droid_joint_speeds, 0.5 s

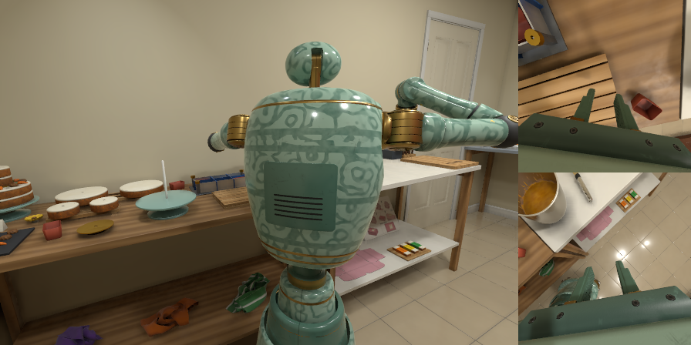R joints 84 68 -43 135 138 -135 96, 409 -293 1110, 40 1 -91, 25 -96 9, 40. L joints 80 51 -67 112 128 -128 119, 460 246 962, 0 1 -100, 27 -96 -1, 35. Torso joints 296. Base. Camera -697 -114 1222, 91 35 -22, 35 -93 -3

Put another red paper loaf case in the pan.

[0.01, 0.00, -0.01, 0.00, 0.01, -0.01, 0.01, 0.63, 0.03, -0.65, -0.15, -0.09, -0.08, -0.07, -0.03, 0.68, -0.001, 0.000, 0.000, 0.000]
